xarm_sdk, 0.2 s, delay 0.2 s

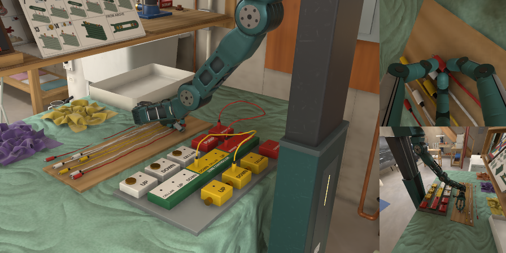R 501 -211 820, -4 -71 -71, 4 70 -71, 15, tips 0 -16 152, 13 8 152, -14 8 152. Base. Camera -466 1075 1549, 53 -74 -42, -81 -59 2
arm.set_servo_cartesian([500.7, -211.0, 820.5, -134.9, 0.0, 176.9])
arm.set_gripper_position(86)
arm.move_thumb(0.0, -16.2, 152.0)
arm.move_index(13.4, 7.8, 152.1)
arm.move_middle(-13.6, 7.9, 152.0)
base.move(0.0, 0.0, 0.0)

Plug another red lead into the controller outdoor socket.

arm.set_servo_cartesian([500.6, -210.6, 818.7, -135.0, -0.1, 176.9])
arm.set_gripper_position(3)
arm.move_thumb(0.0, -23.1, 153.0)
arm.move_index(-4.3, -1.9, 141.6)
arm.move_middle(4.0, -1.8, 141.5)
base.move(0.2, 0.0, 0.0)
